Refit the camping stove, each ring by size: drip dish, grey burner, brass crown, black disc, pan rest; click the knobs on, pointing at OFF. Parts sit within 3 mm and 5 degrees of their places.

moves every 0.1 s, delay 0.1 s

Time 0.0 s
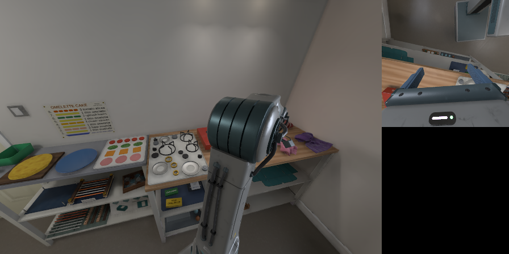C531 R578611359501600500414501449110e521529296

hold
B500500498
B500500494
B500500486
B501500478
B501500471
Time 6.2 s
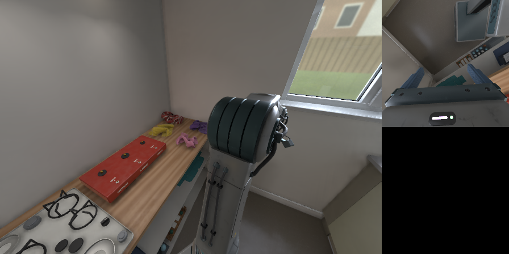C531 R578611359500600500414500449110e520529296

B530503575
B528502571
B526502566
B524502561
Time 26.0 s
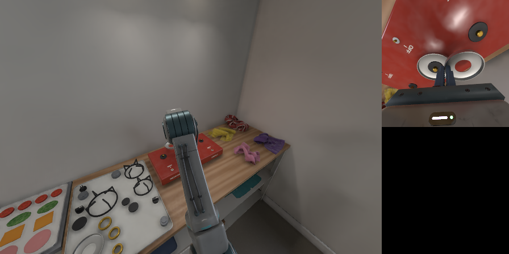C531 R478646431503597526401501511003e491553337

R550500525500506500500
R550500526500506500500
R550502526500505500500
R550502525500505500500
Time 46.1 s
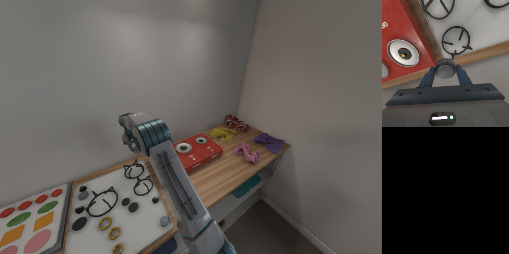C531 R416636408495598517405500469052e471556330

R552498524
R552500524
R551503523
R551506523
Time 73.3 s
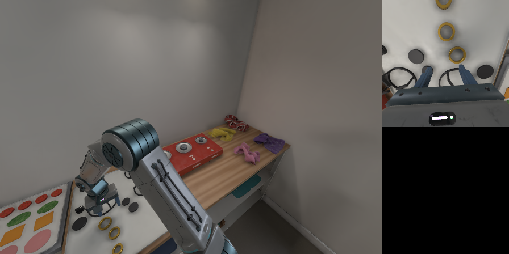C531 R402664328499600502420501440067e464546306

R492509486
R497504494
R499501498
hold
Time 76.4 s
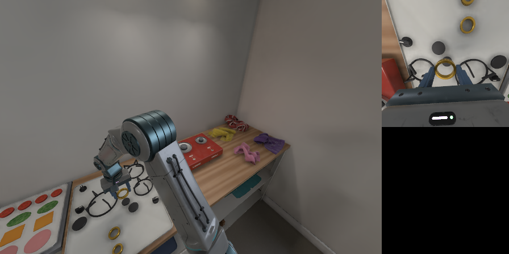C531 R416653346500600501419500441052e477541310

R533491545
R534492545
R534493546
R534494546500501500500
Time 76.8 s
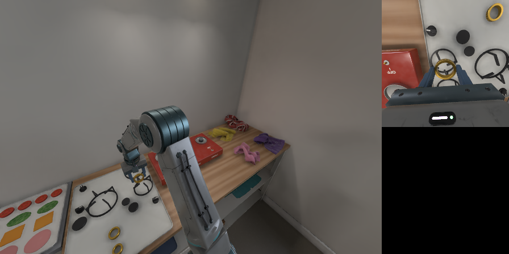C531 R430649365500600501419500441052e484540315

R534496546
R534497546
R534497546
R534498546
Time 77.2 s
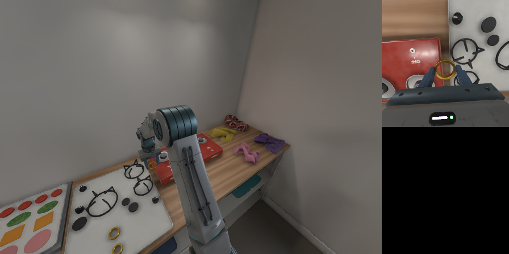C531 R445647384500600500418500442052e489543323

R534499546500501500500
R534499546
R534500546
R534501546501501499500
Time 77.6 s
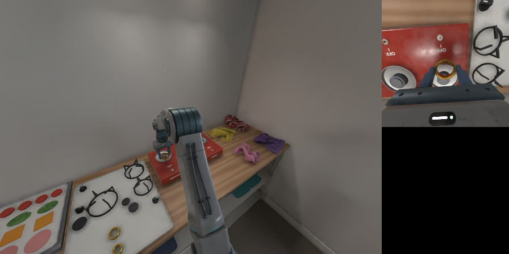C531 R461646406500600500418500443052e495550335

R534502546
R534504546
R533505545
R529506540
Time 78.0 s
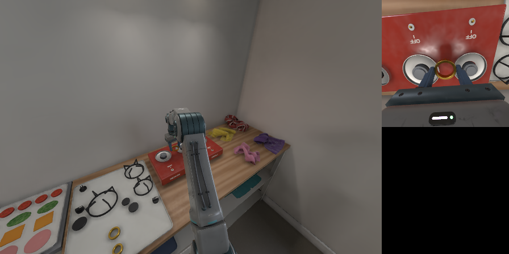C531 R474647423501600500418501443052e498558344

R524507534500501500500
R518507524
R511506515
R505503507
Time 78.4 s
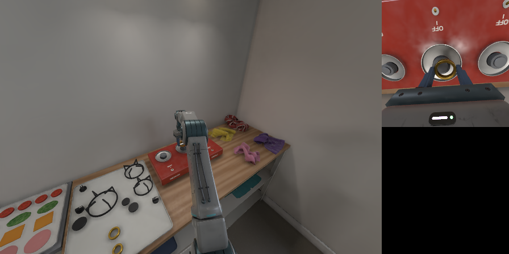C531 R484650437501600500417501444052e502569354

hold
hold
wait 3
R500499499
hold
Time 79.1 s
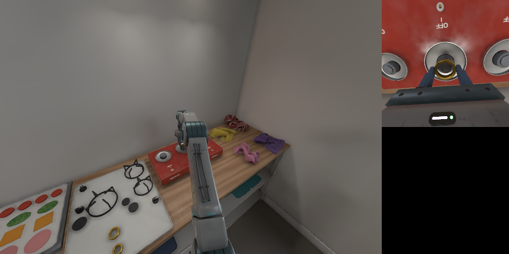C531 R486651439501600500417501444052e502571355

hold
hold
R500504500
R500508499
R500509499500500501500
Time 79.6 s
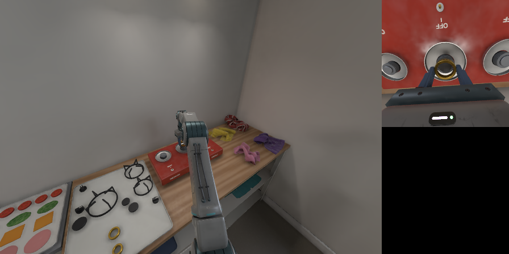C531 R486651439501600500417501444052e502571355

R500507500
R500505500
R500505500
hold
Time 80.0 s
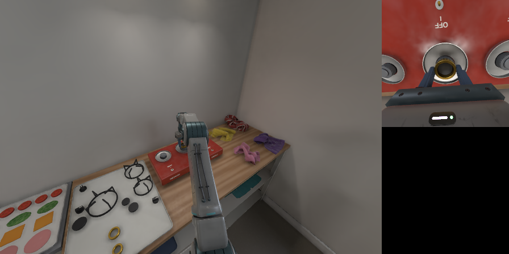C531 R486655439500600500417500444052e502572356

hold
hold
R500500500500500500513
hold
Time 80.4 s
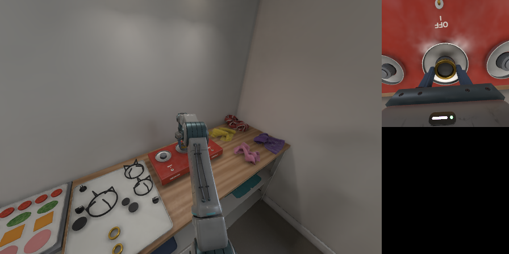C531 R486655439500600500417500444055e502572356

hold
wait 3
R499492498
R498484494
R491482479501501500500
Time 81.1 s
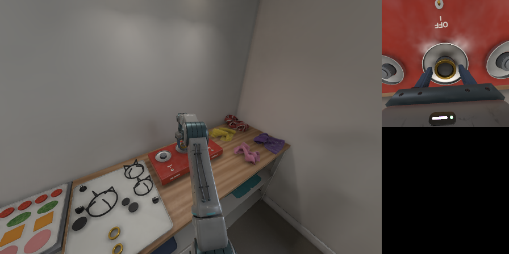C531 R486654439500600500417500444065e502572355

R484486464502501501500
R479491453503502501500e500457465
R478496448503503502500e499461463
R477500447503504502500e496465463
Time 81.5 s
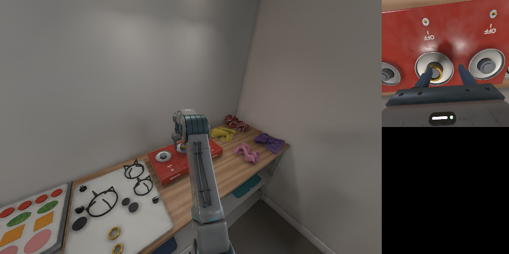C531 R480649426499600503416501446065e502558345

R476501447503504502486e494470464
R477502447503503502500e494474465
R478504448502503502500
R477504448502503502500
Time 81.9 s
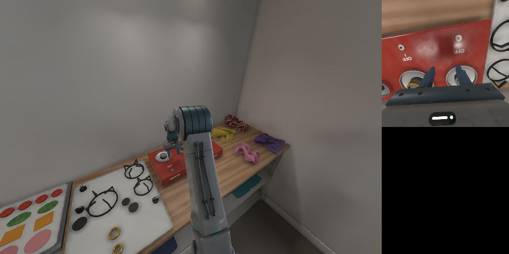C531 R470649404496600509413501450051e500544329

R477505448503503502500
R477505447503503502500
R477506447503504502500
R477506448503504502500
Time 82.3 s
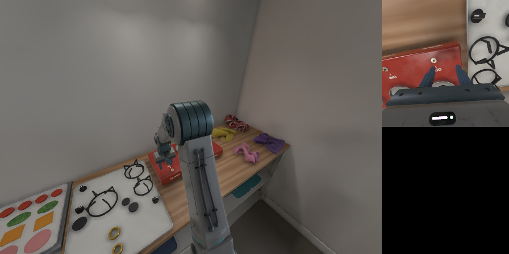C531 R460651382494599513411501454051e497536315

R478506449503503502500
R478506449503503501500
R478507448503503501500
R477508448503503502500
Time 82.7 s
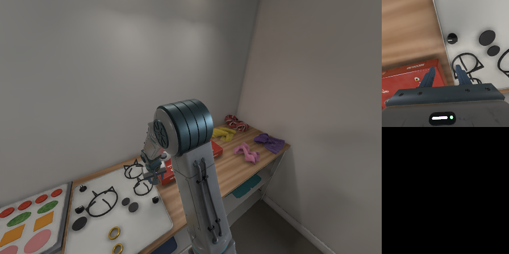C531 R451654360492598519409500459051e494532302

R478508449503504502500
R478508449504504501500
R477508449504504501500
R477509448503504502500
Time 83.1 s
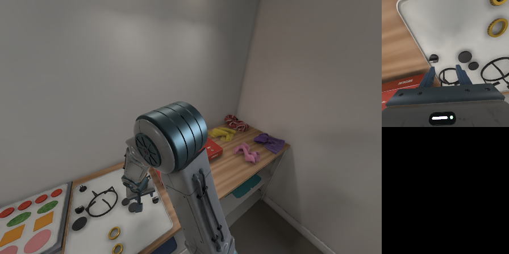C531 R441657338491597524407501463051e490531292

R478510449503504502500
R478511449504503502500
R478511449504503501500
R480511454503503501500
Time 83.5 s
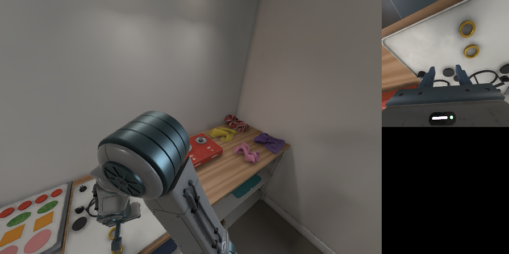C531 R432661316490595530405500468051e483532282

R483511462502503501500
R488510473
R493507482
R497504492
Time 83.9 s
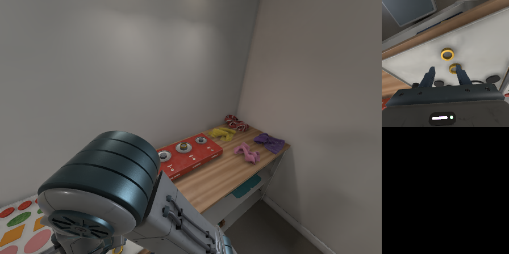C531 R425666300491594533404501471051e475535274

hold
hold
hold
hold
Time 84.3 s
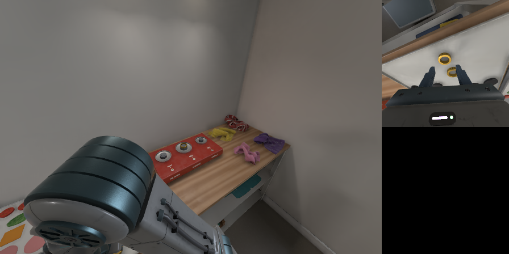C531 R424667298491594533404500471051e473535273

hold
R500508499
R501516499499500501500
R500519499
R500517500
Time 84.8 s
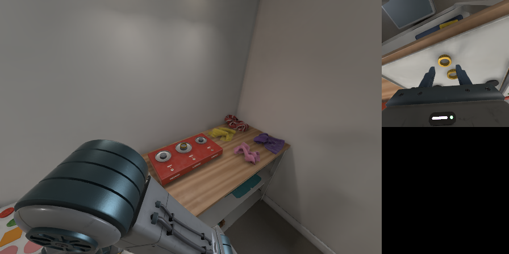C531 R424670298490594533404500472051e470537272

R501512500
R501508500
hold
hold
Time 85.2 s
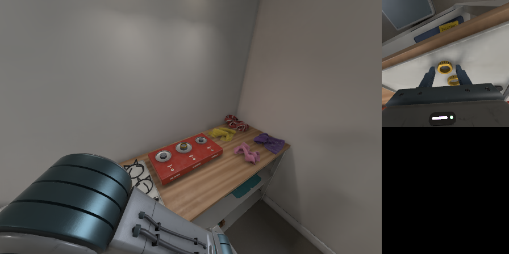C531 R424675297490594532404499472051e465540270

hold
R500500500500500500470
hold
hold
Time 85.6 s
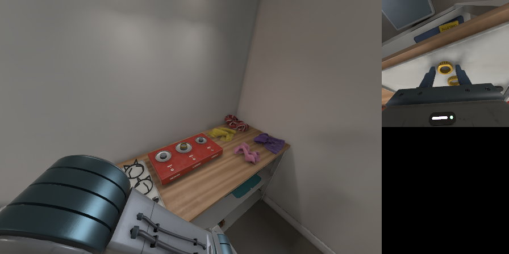C531 R424676298490594532404499471037e465540270

hold
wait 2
R501492502
R504484506
R512481520
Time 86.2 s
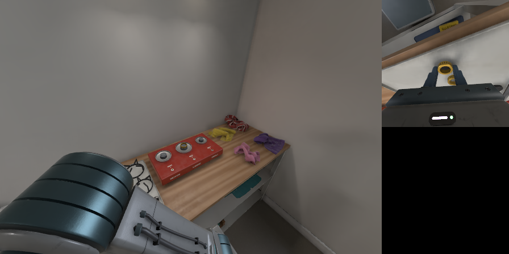C531 R424674298490594532404499471037e466539270

R520482534
R525484544
R528486547
R529488549
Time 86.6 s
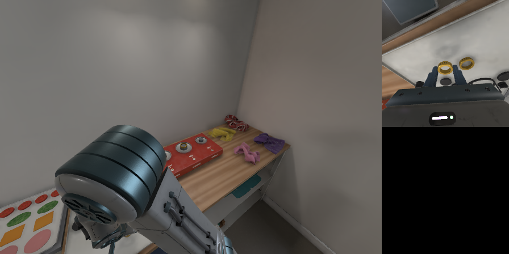C531 R433666313489594532404499471037e476534278

R528488549501501499500
R529489549
R529489549
R529489549
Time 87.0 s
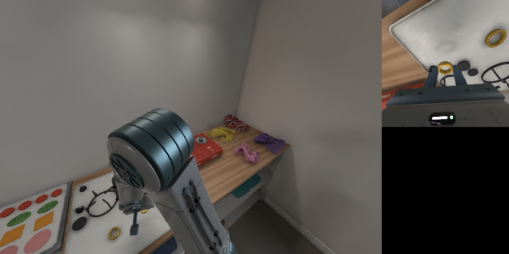C531 R445662333490594533404500472037e485531286

R528489549500501500500
R528490549
R529491549
R529491549
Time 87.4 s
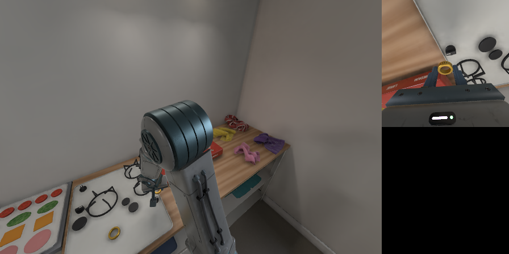C531 R458657356491594533404500473037e495530296

R529491549
R529492550500500500500
R530492550
R530492550
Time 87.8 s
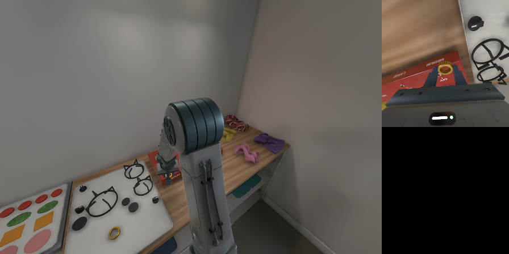C531 R469654375491594533404500473037e500532303

R529492549
R529493549e519509527
R529493549501501500500e519511527
R529493550
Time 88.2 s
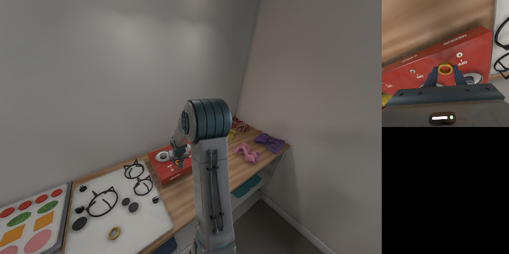C531 R481651396491594533404500473037e507535315

R528494549
R529494549
R529495549
R529495550500501500500
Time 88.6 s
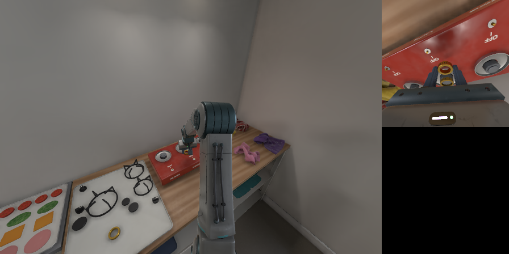C531 R494649416491594533403500474037e515541326

R529496550
R529496550
R529497549
R529499549
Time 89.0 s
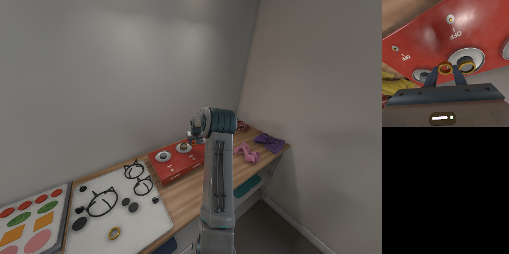C531 R506647437491594533403500475037e521551339

R528501548
R525503544
R522504537
R515506527
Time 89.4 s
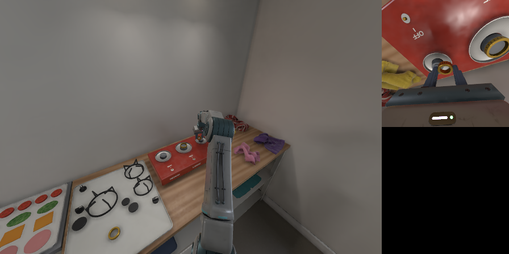C531 R517648456491594533403500475037e525566352

R509506517
R504504508
hold
hold
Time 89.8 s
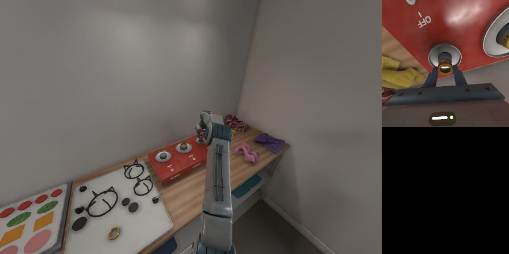C531 R521650463492594533403500475037e527575358

hold
R499505499501501500500
R499510499
R499510500
R500508500
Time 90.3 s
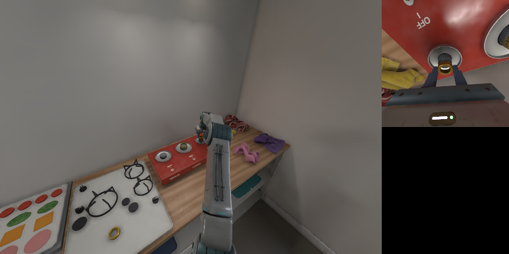C531 R520652463492594534403501476037e527575357

R500504500
hold
hold
R500500500500500500513
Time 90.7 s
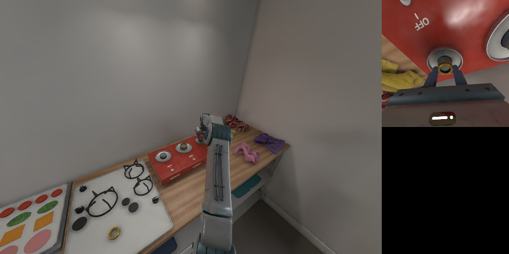C531 R520654463492594534403501476037e527576358

hold
hold
hold
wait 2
R499492499
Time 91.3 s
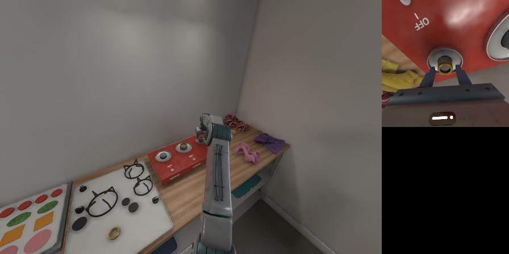C531 R520654463492594534403501476050e527576358

R497484496
R488482483499499500500
R478488469
R471492459498499499500
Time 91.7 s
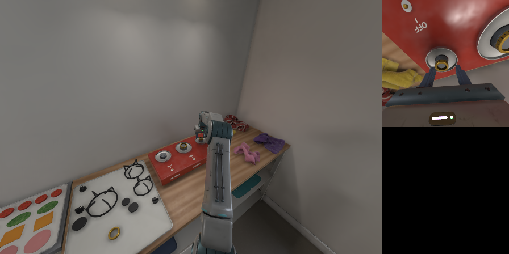C531 R517649458492594533403500475050e526571355

R469496455497498499500e490466474
R468499454496498499500e489470475
R468501454496498499500e487473476
R467502454496498499500
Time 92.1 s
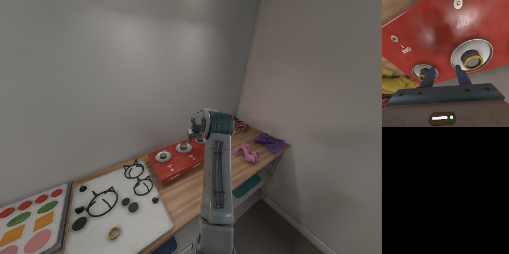C531 R504648439492595530404501473050e521556344

R467503454497498499509
R469503455497498499500
R468503454496498499500
R468504454496498499500
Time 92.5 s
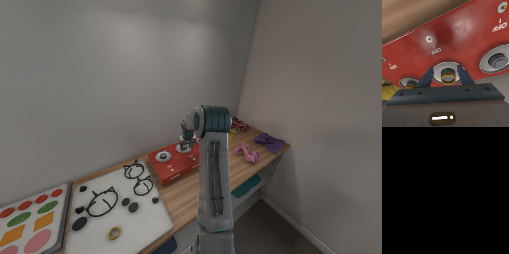C531 R490649420493596525405501470059e515547334

R468505455496498499500
R468505455496498499500
R468505454497498499500
R468505454497498499500
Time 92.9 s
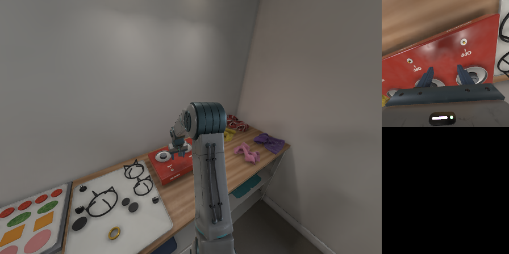C531 R477651401494598520405501468059e508541325

R468505454497498499500
R468506455496498499500
R468506455496498499500
R468506455496498499500
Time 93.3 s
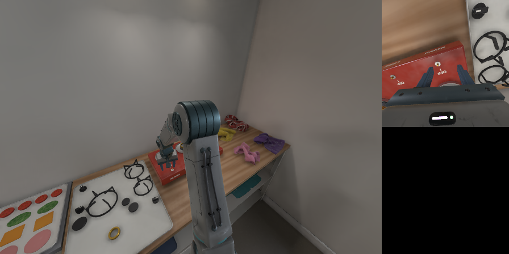C531 R463653382495599516406501465059e502537317

R468506454497498499500
R468507454497498499500
R468507455497498499500
R468507455497498499500
